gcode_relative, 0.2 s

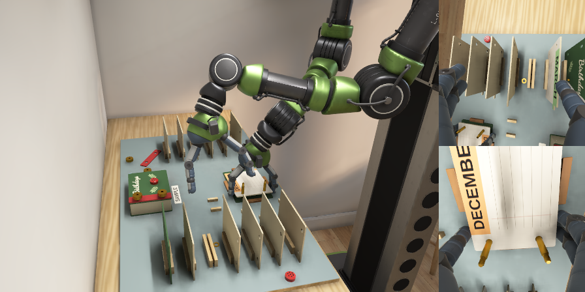R 421 14 852, 1 -1 -100, -100 -1 -1, 109, tips 0 -62 145, 12 64 147, -12 63 147. L 559 193 1025, -18 47 -87, 98 0 -20, 119, tips 0 69 145, 12 -68 147, -12 -68 147. Base. Camera 726 867 1484, -21 -85 -48, -97 23 1

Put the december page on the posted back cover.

T1 G91 G1 X-0.1 Y0.1 Z1.1 A0.0 B0.0 C0.0 S116.6
T1 M100 (thumb) 0.0 -4.5 -0.1
T1 M100 (index) 0.0 4.1 -0.1
T1 M100 (middle) 0.0 3.4 -0.1
T2 G91 G1 X0.0 Y0.0 Z0.0 A0.0 B0.0 C0.0 S119.6
